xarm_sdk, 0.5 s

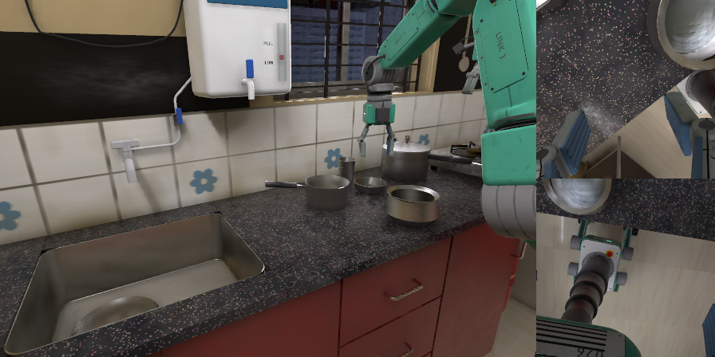R 357 -96 1233, 0 0 -100, 0 -100 0, 116. L 461 162 1082, -2 -1 -100, -46 -89 2, 62. Camera -174 766 1286, 87 -37 -31, -40 -91 -3
right.set_servo_cartesian([357.1, -95.9, 1232.6, -179.9, -0.1, -0.1])
right.set_gripper_position(850)
left.set_servo_cartesian([461.4, 162.3, 1081.9, 178.9, 0.6, -27.4])
left.set_gripper_position(453)

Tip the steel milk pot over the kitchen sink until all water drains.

right.set_servo_cartesian([356.6, -96.0, 1233.2, -180.1, 0.0, 0.0])
left.set_servo_cartesian([481.1, 79.6, 1020.0, 178.3, 0.3, -36.0])
